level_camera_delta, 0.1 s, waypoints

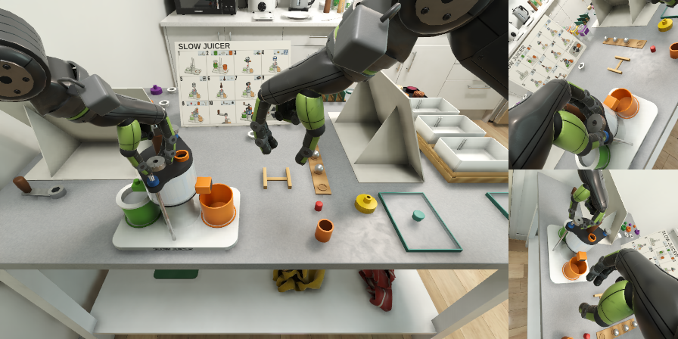R 43 209 280, 1 100 0, -82 1 58, 35, tips 15 22 125, 24 72 126, 7 72 125, -10 40 66, -22 39 60. L -165 270 326, 3 100 -1, -50 0 -87, 22, tips 14 -26 124, 25 -62 126, 6 -65 125, -10 -42 58, -22 -41 53. Base. Head 0 41. Camera 1337, 0 66 75, 100 0 0

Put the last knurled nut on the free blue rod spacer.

R501501500500501500501t500500500i500500500m500500500r500499499l500501499 L482502499499501500486t501492498i499505499m500503499r500500500l501500501 B500501500 E495504
